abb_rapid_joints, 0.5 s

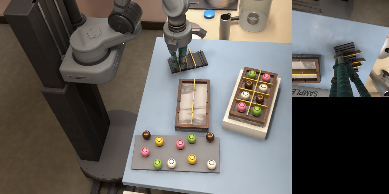R joints -31 41 4 147 -9 34 111, 392 49 882, 0 0 -100, -78 63 0, 18. Torso joints 703. Base. Camera 571 -888 1947, -21 57 -80, 97 19 -12
MoveAbsJ [-31.4,40.9,4.5,146.6,-8.6,33.6,111.1], vmax, fine, tool0;
g_MoveTo 18.4;
Set_torso [703.2];
Set_base [0.0,0.0,0.0];

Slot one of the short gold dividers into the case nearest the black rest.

MoveAbsJ [-31.4,40.8,4.3,146.7,-8.7,33.6,111.1], vmax, fine, tool0;
g_MoveTo 0.4;
Set_base [0.0,-0.2,0.0];
